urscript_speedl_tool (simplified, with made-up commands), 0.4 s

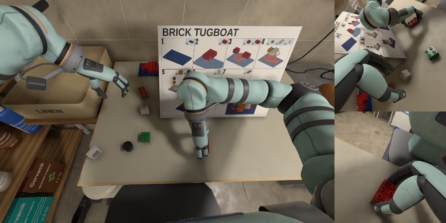R 129 419 132, 33 94 -5, -16 1 -99, 42, tips 13 8 105, 17 63 106, 3 63 106. L -155 296 249, 0 100 0, -98 0 -19, 42, tips 12 -12 104, 18 -66 105, 3 -67 105. Base. Camera 1335, 1 84 54, 100 -2 0

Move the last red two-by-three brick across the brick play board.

right: speedl(in_tool([-0.001, 0.000, 0.000, 0.00, 0.00, 0.00]), a=5)
right: rq_move(102)
right: set_thumb([-0.004, -0.051, 0.004])
right: set_index([0.001, 0.038, 0.005])
right: set_middle([-0.001, 0.024, 0.003])
left: speedl(in_tool([0.000, 0.000, 0.000, 0.00, 0.00, 0.00]), a=5)
left: rq_move(121)
left: set_thumb([0.000, 0.000, 0.000])
left: set_index([0.000, 0.000, 0.000])
left: set_middle([0.000, 0.000, 0.000])
set_base([0.000, 0.000, 0.000])
